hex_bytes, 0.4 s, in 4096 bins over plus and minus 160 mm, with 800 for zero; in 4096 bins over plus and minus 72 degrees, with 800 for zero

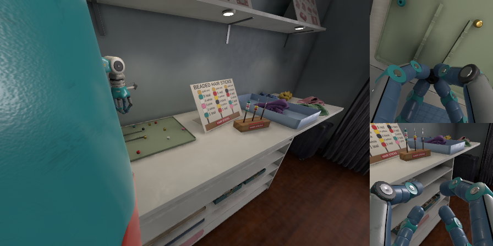R 223 260 13, 44 0 90, 64 70 -31, 30, tips 0 -22 123, 22 0 123, 0 21 123, -22 0 123. L -314 242 591, -5 100 6, 98 4 18, 11, tips 0 13 124, 12 0 122, 0 -12 124, -13 0 123. Base. Head 58 28. Camera 406, 0 47 88, 100 0 0

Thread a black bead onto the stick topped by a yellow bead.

800800800800800800C45800800800800800800800800800800800800631BBB66A7FB7DB6B3FFF800800800800800800800800800800800800800800800800800
